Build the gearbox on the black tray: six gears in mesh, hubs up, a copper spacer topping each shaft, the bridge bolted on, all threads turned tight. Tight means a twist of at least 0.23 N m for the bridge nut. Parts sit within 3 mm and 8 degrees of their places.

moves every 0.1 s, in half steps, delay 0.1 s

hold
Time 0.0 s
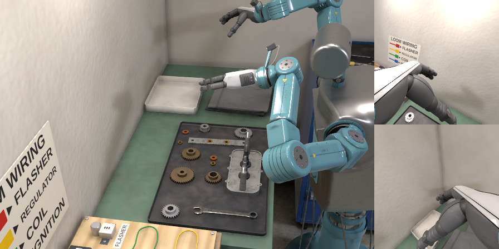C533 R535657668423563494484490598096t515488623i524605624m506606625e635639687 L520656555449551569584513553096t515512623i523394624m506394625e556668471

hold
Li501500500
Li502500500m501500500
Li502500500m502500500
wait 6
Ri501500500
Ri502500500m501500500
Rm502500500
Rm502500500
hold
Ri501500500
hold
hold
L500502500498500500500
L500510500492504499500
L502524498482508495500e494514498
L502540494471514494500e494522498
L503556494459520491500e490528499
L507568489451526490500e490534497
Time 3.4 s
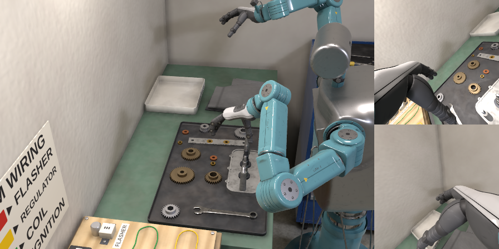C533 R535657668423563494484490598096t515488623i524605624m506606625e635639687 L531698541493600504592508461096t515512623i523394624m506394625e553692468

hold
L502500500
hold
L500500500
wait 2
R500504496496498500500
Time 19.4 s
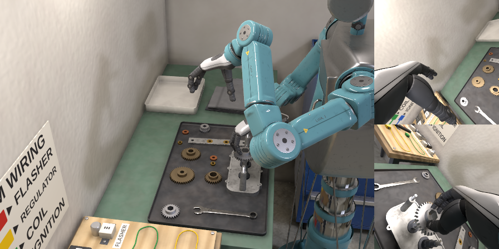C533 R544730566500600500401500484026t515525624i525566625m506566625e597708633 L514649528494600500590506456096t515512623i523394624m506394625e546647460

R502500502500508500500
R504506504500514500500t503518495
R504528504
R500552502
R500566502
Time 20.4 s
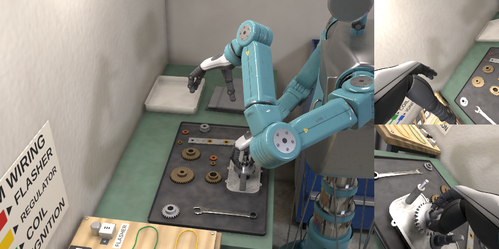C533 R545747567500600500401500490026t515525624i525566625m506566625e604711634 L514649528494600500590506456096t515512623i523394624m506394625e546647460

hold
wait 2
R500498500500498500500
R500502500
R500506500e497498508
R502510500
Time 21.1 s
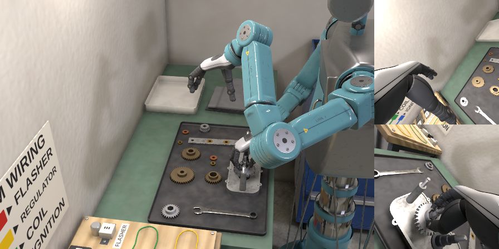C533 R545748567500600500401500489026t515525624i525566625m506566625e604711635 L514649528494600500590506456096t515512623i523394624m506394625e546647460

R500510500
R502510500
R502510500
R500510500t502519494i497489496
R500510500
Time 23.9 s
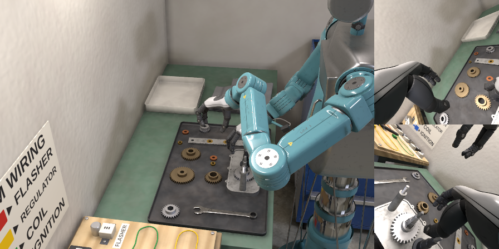C533 R541732577475597495404474490051t515513624i524580626m506580625e607709647 L516701558484599505583516447052t515486624i524420626m506419625e548675470

R465454583503502536500 L505606536507506517500
R463464587505502532500 L505608532505506514500
R463470587508504527500 L502608528502506506500
R459474588510504523500 L500608522498506496500
R457480588511504517500e508460553 L500608520495506488500
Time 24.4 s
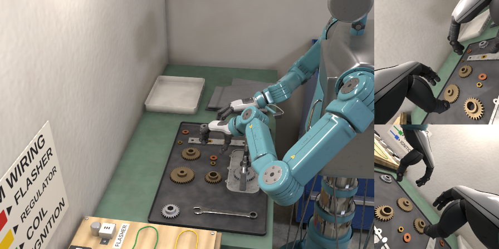C533 R530722599450586500414450490052t515513624i524580626m506580625e613701664 L517729566478597509579524443052t515487624i524420626m506420625e556689474

R457484590513506513500e502458550 L497602516490506479500
R457490592515506507500 L495590510488504475500
R455496592514506503500 L495568506490504475500
R455504590512506501500 L496548504492504479500
R459514584510504501500 L498524502495502486500
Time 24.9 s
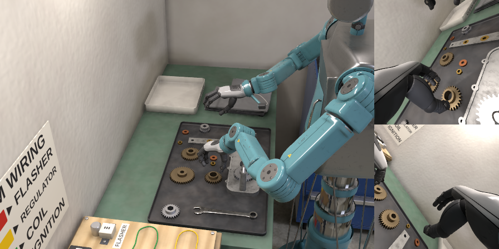C533 R518720623445582513417446488052t515513624i524580626m506580625e614691675 L517751568498600501579503439052t515487624i524420626m506420625e555692482

R464526575508504501500 L500508500
R476532552508504499500
R488534527506504500500
R495522508
hold
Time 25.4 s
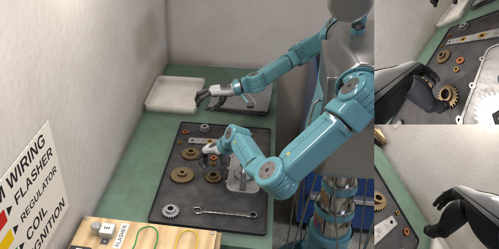C533 R512727635445581519417446487052t515513624i524580626m506580625e615690676 L517752568500600500579500438052t515487624i524420626m506420625e554692483

hold
hold
L500522500t500494500i500506500m500506500e500502504
L500542500t500489500i500512500m500511500
L500540500498502500500t500488500i500512500m500512500
L500526500t500490500i500506500m500505500
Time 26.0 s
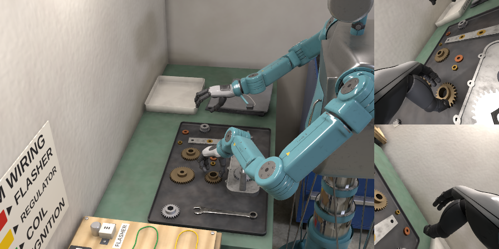C533 R512727635445581519417446487052t515513624i524580626m506580625e615690676 L517757568500600500579500438037t515479625i524428626m506428625e555693484

Lt500502500i500505500m500505500
L500510498t500495499i500504499m500503499
Lt501484496i499509498m500507498
Lt503472492i498511497m500509496
Lt503472491i498511497m500510496
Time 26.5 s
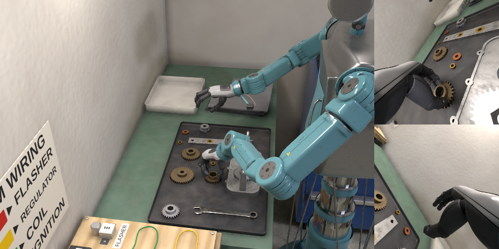C533 R512727635445581519417446487052t515513624i524580626m506580625e615690676 L516758569499600500578501438029t514477624i524434625m506433625e555693485

Lt503471491i498513496m499512495
Li498514496m499513495
L502508496t503473491
L502498496
L504484498t503474492i498513496
L508456501500504500500
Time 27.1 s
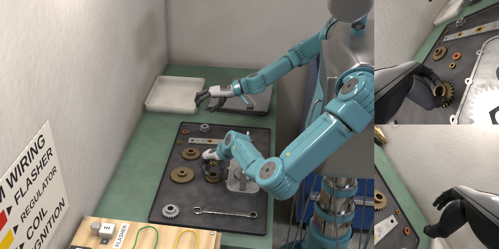C533 R512727635445581519417446487052t515513624i524580626m506580625e615690676 L517757568500600499578500438027t515475624i524433625m506433625e555693484

L517432509500506500500t503475493m500512496
L532424517500508500500t503476493i498512497m500511496
L546424524500508500500t503477493e484480501
L558430527500508500500t502478493
L565438531500508500500t502479494i499512497m500510496
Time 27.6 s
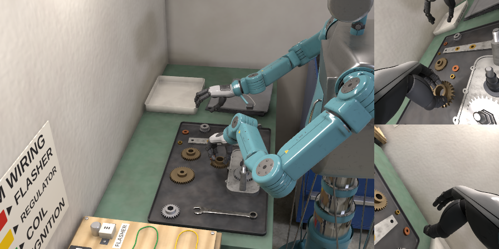C533 R512727635445581519417446487052t515513624i524580626m506580625e615690676 L526739573499600500574500433028t515475624i524433626m506433625e552688483

L571446534500508498500
L573452536500508498500i499511497
L573462536500508500500t501480495
L567472533500508500500
L550492522500506500500t501481495i498510497m500509497
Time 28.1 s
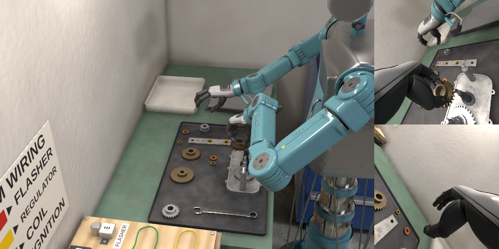C533 R512727635445581519417446487052t515513624i524580626m506580625e615690676 L544728582500600500569500428028t515476624i525434626m506433625e551690492

L529508514500504500500
Le498502506
hold
hold
L500500500
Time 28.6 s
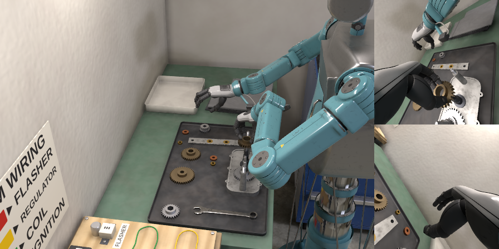C533 R512727635445581519417446487052t515513624i524580626m506580625e615690676 L548729584500600500568500427028t515476624i524434625m506433625e551691494

hold
hold
L500528500500500498500
L500556500
L500570500500498498500
L500568500500498498500
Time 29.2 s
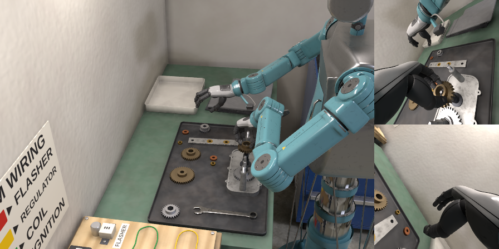C533 R512727635445581519417446487052t515513624i524580626m506580625e615690676 L548739584501600500568499427028t515476624i524434625m506433625e555695493

L500554500500498498500
L500534498502498498500
L502516500
hold
L500500500
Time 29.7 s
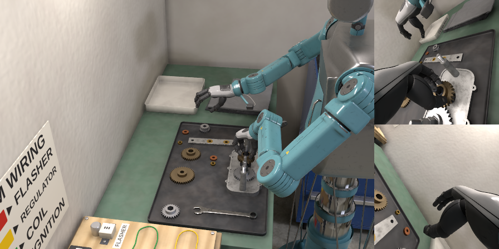C533 R512727635445581519417446487052t515513624i524580626m506580625e615690676 L548747584502600501569499428028t515476624i524434625m506433625e558698492

hold
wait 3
L498502500e496494498
L498506500
L498510500
L502510500
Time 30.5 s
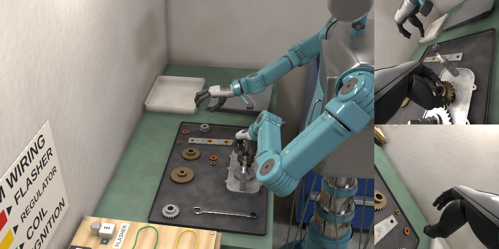C533 R512727635445581519417446487052t515513624i524580626m506580625e615690676 L548749584502600501569499428028t515476624i524434625m506433625e558697492

L502510500
L500512500
L500512500
L500510500
L500510500
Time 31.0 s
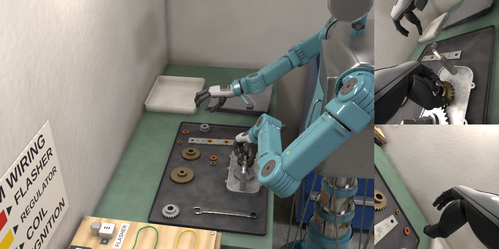C533 R512727635445581519417446487052t515513624i524580626m506580625e615690676 L548752583502600501569499428028t515476624i524434625m506433625e559698492

L500510500
L500508500
hold
hold
L500498500
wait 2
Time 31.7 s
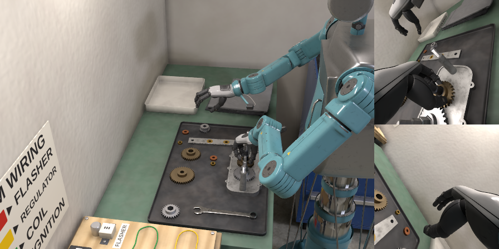C533 R512727635445581519417446487052t515513624i524580626m506580625e615690676 L548753584502600501569499428028t515476624i524434625m506433625e559698492

L500500500
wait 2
Lt501490498i499505499m500505499
L500498498t500499500i500501500m500501500
Lt500501500i500499500m500499500
Lt500501500i500498500m500498500
Lt500502500i500498500m500498500
L500496500t500502500i500498500m500497500
L500476500t500507500i500491500m500492500
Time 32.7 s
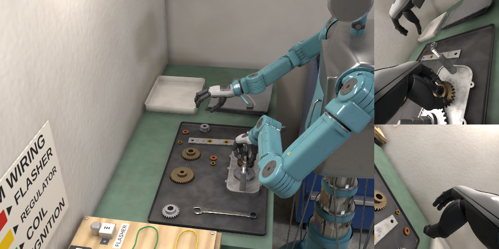C533 R512727635445581519417446487052t515513624i524580626m506580625e615690676 L548753583502600501569499428034t515479625i524431626m506431626e559698492

R498500498 L498454498t500508500i499489500m500490500
R491496483497500492500 L487428491
R479496466495498484500 L474414480m501496500
R468506446494496476500 L455418464e465454467
R461522435494496470500 L442432453500498500500e468450454
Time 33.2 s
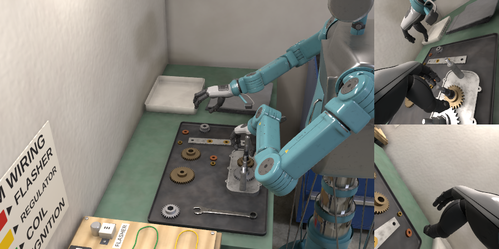C533 R510727630451585517413452488052t515513624i524580626m506580625e607690673 L545737581502600501569499428052t515487625i524420626m506420626e553692488

R458532431491496469500 L431448443
R460538431489496467500 L425460438
R463546435489494467500 L421470436
R463550441489494469500 L418480434498498502500
R466560449489496469500 L416488433
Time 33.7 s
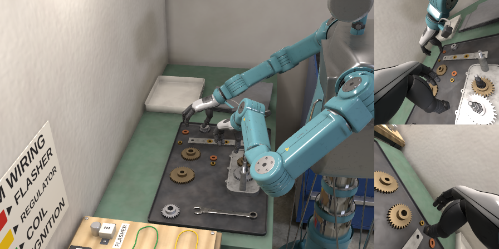C533 R501737613477597508403478487052t515513624i524580626m506580625e589691659 L526725565502600501570499428052t515487625i524420626m507420626e550680473

R472564456490496471500 L416494433
R482558471492496475500 L416502433500498500500
R489546487492496481500 L418508432
R496526498 L418516434e504476474
R500508500498500496500 L421522436500498502500
